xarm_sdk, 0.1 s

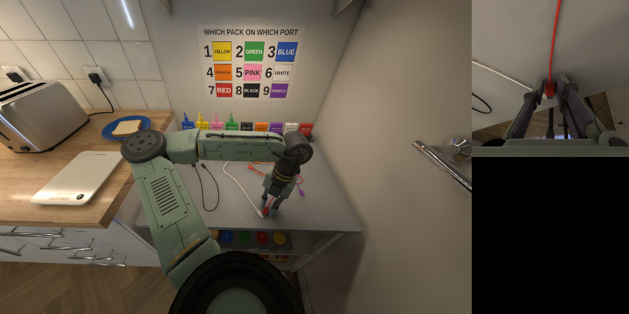R 510 -110 23, -13 16 -98, -51 -86 -7, 23. Base. Head 1 45. Camera 237 1 529, 71 1 -70, 1 -100 0
arm.set_servo_cartesian([510.3, -109.7, 23.2, -176.0, 11.0, -30.1])
arm.set_gripper_position(164)
base.move(0.0, 0.0, 0.0)
head.move(0.6, 44.5)

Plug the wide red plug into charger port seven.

arm.set_servo_cartesian([510.5, -109.5, 21.6, -175.8, 11.1, -30.0])
arm.set_gripper_position(0)
base.move(0.1, -0.1, 0.0)
head.move(0.5, 44.5)
